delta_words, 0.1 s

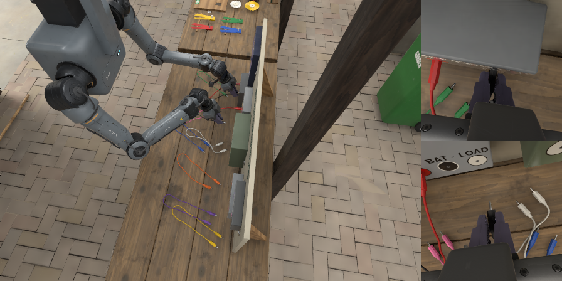R 46 1110 719, 49 87 -7, -15 0 -99, 12. L 141 1163 941, 49 87 -7, -15 1 -99, 11. Base. Camera 1242, 0 88 48, 100 0 0

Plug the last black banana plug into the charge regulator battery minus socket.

R right 4 up 2 near 1 tipaway 0 close 11 L right 4 up 2 near 2 tipright 1 close 11 B500500500
